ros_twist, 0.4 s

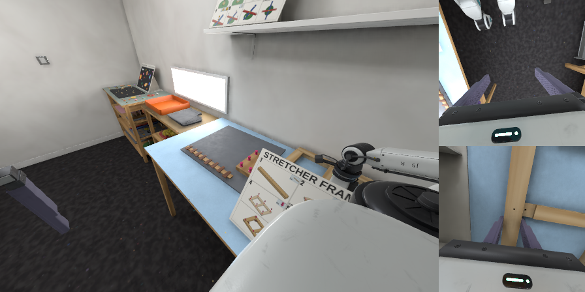R 84 -604 821, 1 1 -100, -4 -100 -1, 45. L 426 113 1087, 0 0 -100, 0 100 0, 128. Base. Head -45 35. Camera 132 -62 1352, 58 -58 -57, -71 -71 0

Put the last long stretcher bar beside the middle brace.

right_twist: {linear: {x: 0.001, y: -0.001, z: 0.000}, angular: {x: 0.00, y: 0.01, z: 0.00}}
right_gripper: {position: 0.059}
left_twist: {linear: {x: 0.000, y: 0.000, z: 0.000}, angular: {x: 0.00, y: 0.00, z: 0.00}}
left_gripper: {position: 0.128}
cmd_vel: {linear: {x: 0.000, y: 0.000}, angular: {z: 0.000}}
head: {pan: 0.00, tilt: 0.00}
